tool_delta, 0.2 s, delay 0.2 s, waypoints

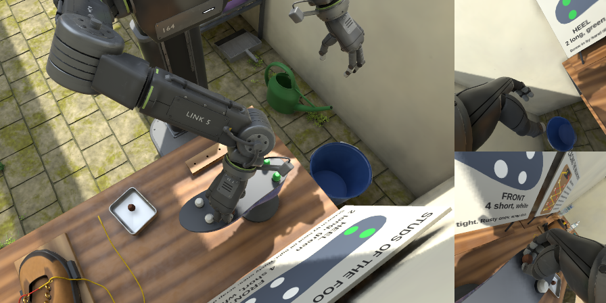R -16 670 192, 0 100 1, -57 1 -82, 11, tips 11 29 103, 20 53 105, 5 53 105, -8 34 53, -18 33 47. L 227 579 501, 0 100 0, -76 0 65, 53, tips 13 -7 104, 20 -72 106, 5 -72 105, -8 -34 55, -18 -33 50. Base. Camera 864, -3 90 44, 100 4 0

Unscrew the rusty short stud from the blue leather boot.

R500502497498501504489t505525489i498487495m500487494r500500497l501500498 L501501499500500500499t500500500i500500500m500500500r500500499l500500500 B500500500
